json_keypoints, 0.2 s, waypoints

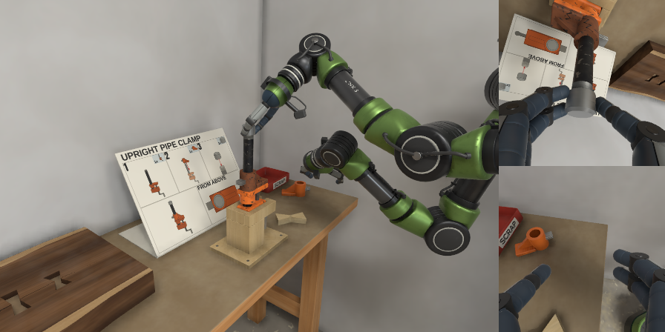R 462 -455 145, -28 -72 -63, -95 31 7, 74, tips 0 -46 145, 12 45 147, -12 45 147. L 689 -242 345, 59 -18 -79, 28 96 -1, 27, tips 0 22 144, 12 -23 146, -12 -22 146. Base. Camera 611 558 528, 9 -94 -33, -100 -10 1
{"right": {"points": [495.6, -368.2, 220.5, 506.3, -469.3, 141.2, 416.9, -440.1, 147.9], "thumb": [0.0, -46.2, 145.5], "index": [11.5, 45.2, 146.8], "middle": [-11.5, 45.2, 146.8]}, "left": {"points": [618.5, -220.7, 439.4, 695.7, -219.8, 344.6, 682.6, -264.8, 345.1], "thumb": [0.0, 21.9, 144.5], "index": [11.5, -22.5, 146.1], "middle": [-11.5, -21.7, 145.8]}, "base": [0.0, 0.0, 0.000]}

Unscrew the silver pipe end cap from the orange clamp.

{"right": {"points": [494.4, -366.3, 220.0, 506.5, -468.2, 141.8, 416.7, -439.5, 147.6], "thumb": [0.0, -45.8, 145.7], "index": [11.5, 44.6, 146.8], "middle": [-11.5, 44.6, 146.8]}, "left": {"points": [613.9, -234.9, 439.4, 688.9, -226.0, 344.8, 685.6, -258.7, 344.8], "thumb": [0.0, 6.9, 139.5], "index": [11.5, -9.4, 142.1], "middle": [-11.5, -10.6, 142.8]}, "base": [-0.4, -0.3, 0.000]}
